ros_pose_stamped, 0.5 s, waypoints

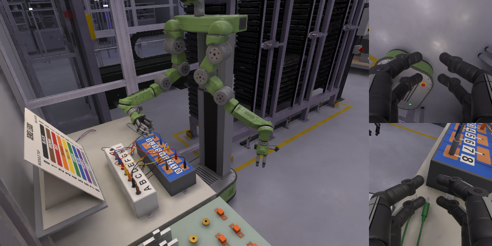R 471 -19 905, -8 88 -48, 97 19 18, 16, tips 19 -16 147, 18 16 147, -18 16 146, -18 -16 147. L 4 490 669, 0 1 -100, 89 47 0, 24, tips 18 20 146, 18 -20 147, -18 -20 147, -18 20 147. Base. Camera 1034 1013 1586, -56 -67 -49, -75 66 -6
right_pose: {position: {x: 0.4711, y: -0.0191, z: 0.9047}, orientation: {x: -0.510, y: -0.691, z: -0.381, w: 0.342}}
right_gripper: {position: 0.0159}
right_thumb: {thumb_x: 0.0185, thumb_y: -0.0162, thumb_z: 0.1467}
right_index: {index_x: 0.0184, index_y: 0.0156, index_z: 0.1470}
right_middle: {middle_x: -0.0184, middle_y: 0.0165, middle_z: 0.1464}
right_ring: {ring_x: -0.0184, ring_y: -0.0160, ring_z: 0.1467}
left_pose: {position: {x: 0.0037, y: 0.4898, z: 0.6693}, orientation: {x: -0.517, y: -0.856, z: -0.003, w: 0.002}}
left_gripper: {position: 0.0235}
left_thumb: {thumb_x: 0.0185, thumb_y: 0.0198, thumb_z: 0.1465}
left_index: {index_x: 0.0184, index_y: -0.0197, index_z: 0.1466}
left_middle: {middle_x: -0.0184, middle_y: -0.0198, middle_z: 0.1466}
left_ring: {ring_x: -0.0184, ring_y: 0.0197, ring_z: 0.1466}
base: {forward: 0.0000, left: 0.0000, turn_left: 0.000}

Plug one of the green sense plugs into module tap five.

right_pose: {position: {x: 0.4733, y: -0.0332, z: 0.8699}, orientation: {x: -0.596, y: -0.596, z: -0.381, w: 0.379}}
right_gripper: {position: 0.0160}
right_index: {index_x: 0.0184, index_y: 0.0157, index_z: 0.1470}
right_middle: {middle_x: -0.0184, middle_y: 0.0173, middle_z: 0.1466}
right_ring: {ring_x: -0.0184, ring_y: -0.0167, ring_z: 0.1470}
left_gripper: {position: 0.0233}
left_index: {index_x: 0.0184, index_y: -0.0196, index_z: 0.1466}
left_middle: {middle_x: -0.0184, middle_y: -0.0197, middle_z: 0.1465}
left_ring: {ring_x: -0.0184, ring_y: 0.0194, ring_z: 0.1465}
base: {forward: 0.0000, left: 0.0001, turn_left: 0.000}
